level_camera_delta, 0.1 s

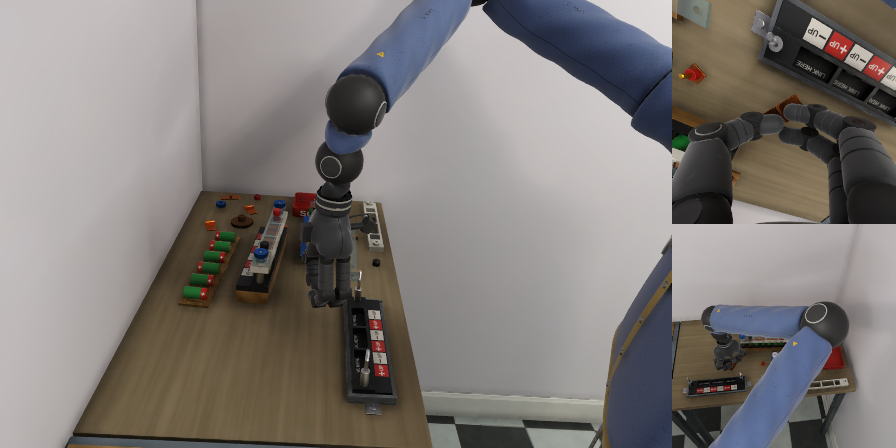R 14 558 819, -6 100 1, 37 3 -93, 0, tips 0 -12 158, 15 9 161, -15 5 158. Base. Camera 611, 3 45 89, 100 -8 0

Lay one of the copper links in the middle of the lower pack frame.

R520490479497537505500t500503498i500495498m500500500
